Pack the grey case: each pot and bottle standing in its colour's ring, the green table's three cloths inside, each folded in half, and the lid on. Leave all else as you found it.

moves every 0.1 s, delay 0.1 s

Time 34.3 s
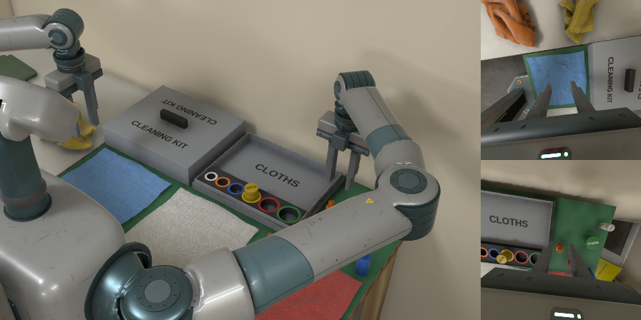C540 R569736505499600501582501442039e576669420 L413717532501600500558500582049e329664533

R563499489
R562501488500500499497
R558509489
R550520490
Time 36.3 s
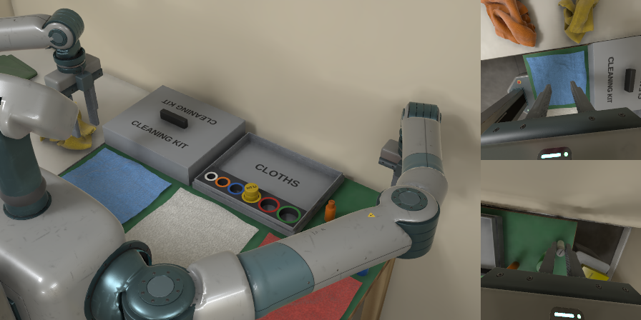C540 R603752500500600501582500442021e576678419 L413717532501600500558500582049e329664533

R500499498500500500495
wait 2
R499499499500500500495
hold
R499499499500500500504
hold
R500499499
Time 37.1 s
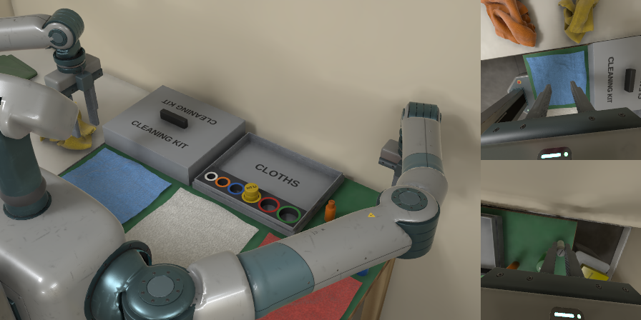C540 R603752500500600500582500442019e576678419 L413717532501600500558500582049e329664533

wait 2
R500492499
R499484499
R499473499
R498464499
R492456500
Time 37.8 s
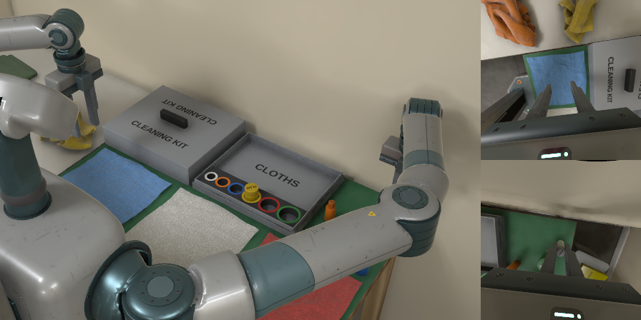C540 R603748500500600500582500442019e576676418 L413717532500600500558500582049e329664533

R483453503e497476503
R467463507e496478504
R453478512
R443491514
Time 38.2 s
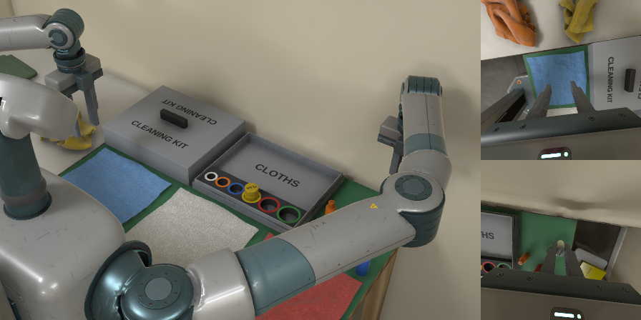C540 R599734501501600501582500442019e576669418 L413717532500600500558500582049e329664533

R440497516
R439499516
R439499516e490499519
R439499515e489498520
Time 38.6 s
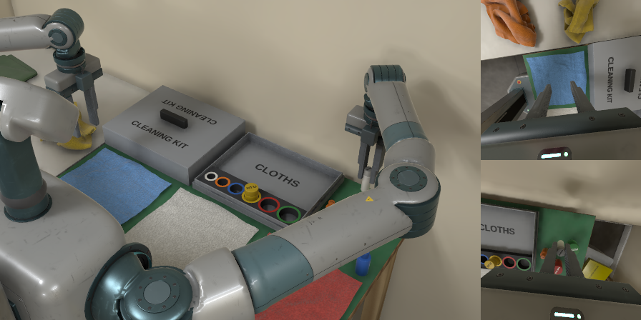C540 R580732507501600500582499442019e575668421 L413717532501600500558500582049e329664533

R439499516e487497522
R439499516e485499525
R439499516e483499527
R439499516e482501527
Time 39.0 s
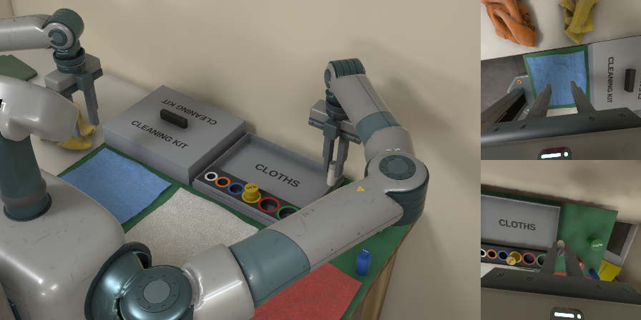C540 R560732512501600500582499442019e571666427 L413717532500600500558500582049e329664533

R439499516e480499528
R439499516e478499529
R439499515e476498530
R440499515
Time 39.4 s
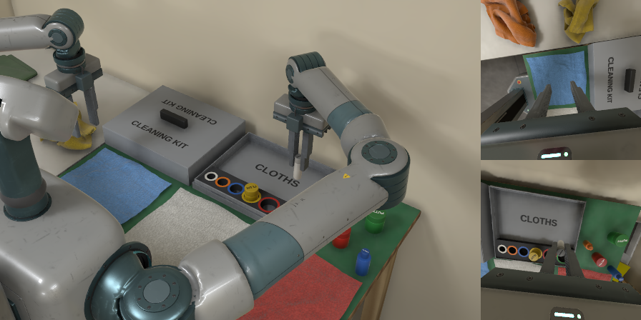C540 R540732518501600500582499442019e565666436 L413717532501600500558500582049e329664533

R440499516
R440500516
R439500516
R439499516e466500531
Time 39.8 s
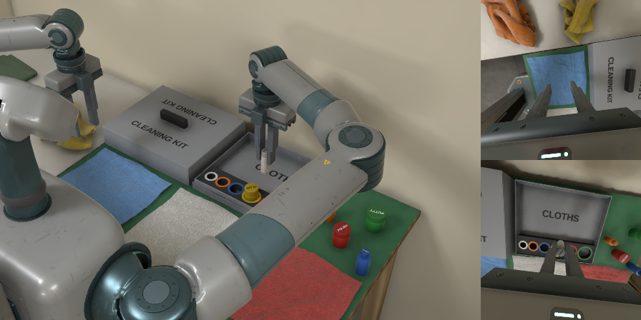C540 R520732523501600500582500442019e556665446 L413717532501600500558500582049e329664533

R440499515e463499532
R440502515e462500530
R444507514e462505529
R456517511e470510522
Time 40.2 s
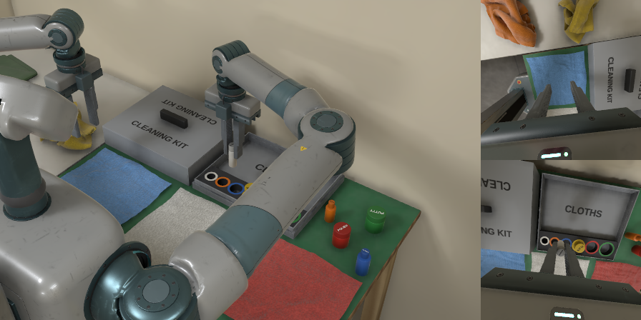C540 R500733529501600500582500442019e545665456 L413717532501600500558500582049e329664533

R472525507
R487528503
R495524500
R499516499
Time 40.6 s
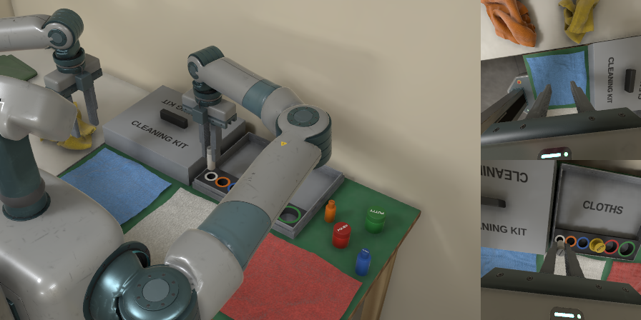C540 R489740532501600500582500442019e537668462 L413717532501600500558500582049e329664533

hold
hold
hold
hold
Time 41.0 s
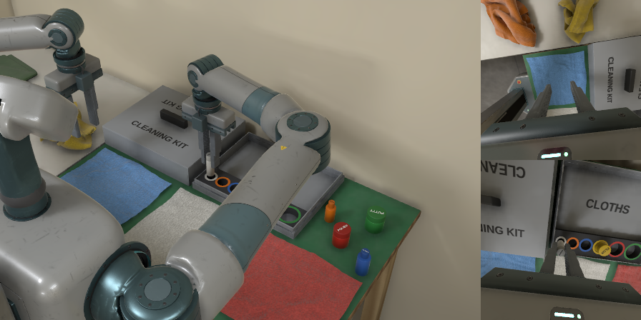C540 R488744532500600500582500442019e537671462 L413717532501600500558500582049e329664533

hold
R500501499
R501503499
R501505499
R501505499
R500506499
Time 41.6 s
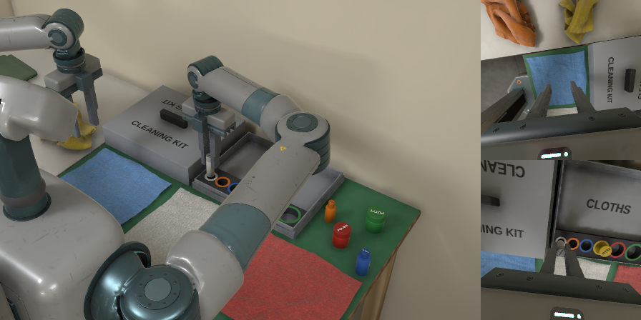C540 R488745533500600500582500442019e537672462 L413717532501600500558500582049e329664533

R500506498
R500506498
R500505498
R500506499
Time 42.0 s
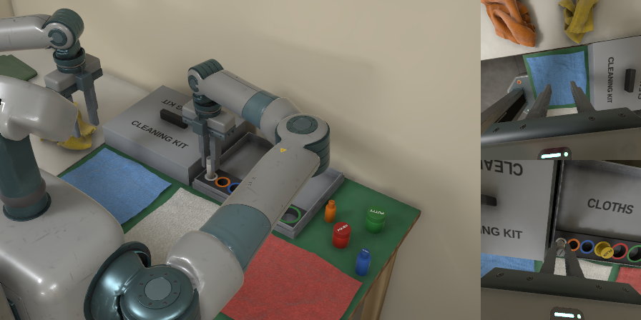C540 R488747533500600500582500442019e537673462 L413717532501600500558500582049e329664533

R500506499
R500506499
R500506499
R500506498
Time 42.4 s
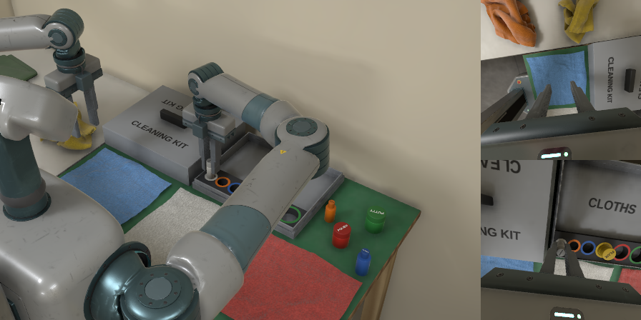C540 R488749533500600500582500442019e537675462 L413717532501600500558500582049e329664533

R500506498
hold
hold
R500499499
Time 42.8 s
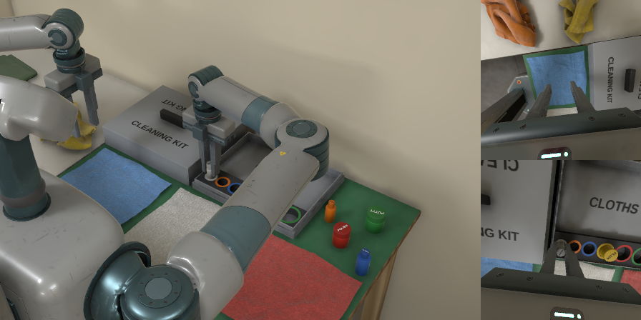C540 R488751533500600501582500442019e537676462 L413717532501600500558500582049e329664533

hold
hold
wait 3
R501499498501500500511
hold
